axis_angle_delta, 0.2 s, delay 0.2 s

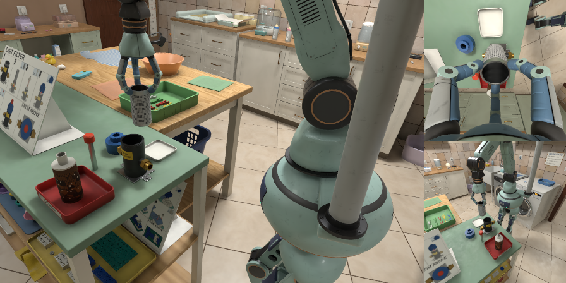R 486 21 1105, 1 0 -100, -66 75 0, 49, tips 0 -32 146, 28 16 146, -29 17 146. Base. Camera 52 662 1391, 26 -81 -52, -94 -34 5

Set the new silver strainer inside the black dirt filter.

position: 0.5 5.1 -1.5; rotation: 0.13 0.16 0.98 4.0; gripper: 3.4; thumb: 0.0 1.4 -0.5; index: -1.7 -0.9 -0.7; middle: 1.7 -1.0 -0.7
base: 0.0 0.0 0.0
